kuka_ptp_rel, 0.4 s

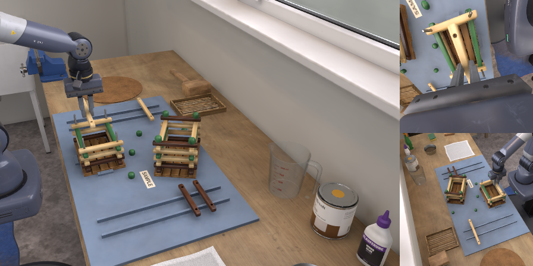R joints -13 6 108 0 65 -77, 363 72 180, 1 1 -100, -100 0 -1, 15. Torso joints 531. Base. Camera 237 -1071 794, 36 77 -53, 91 -41 2

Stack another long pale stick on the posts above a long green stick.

PTP_REL {A1 3.59, A2 -2.80, A3 4.87, A4 0.04, A5 -2.05, A6 -3.61}
GRIP(0.0)
